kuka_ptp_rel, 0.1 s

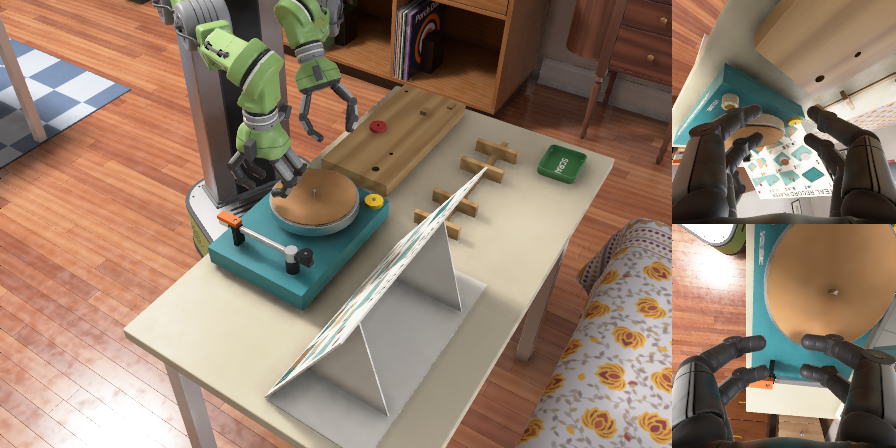R joints 5 24 60 23 128 137 89, 621 -247 135, 0 0 -100, 83 56 0, 34, tips 18 -25 131, 18 25 131, -18 25 131, -18 -25 131. L joints -39 -11 46 89 123 111 65, 522 -46 128, 62 -4 -78, 30 94 19, 50, tips 18 33 147, 18 -33 147, -18 -33 147, -18 33 147. Torso joints 621. Base. Camera 1499 -617 936, -62 37 -69, 52 86 -1

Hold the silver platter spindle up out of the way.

R: PTP_REL {A1 -1.19, A2 1.73, A3 -2.06, A4 -0.33, A5 0.61, A6 -0.93, A7 -0.08}
L: PTP_REL {A1 -0.13, A2 0.10, A3 -0.99, A4 0.65, A5 0.09, A6 -1.19, A7 4.16}
L: GRIP(49.8)
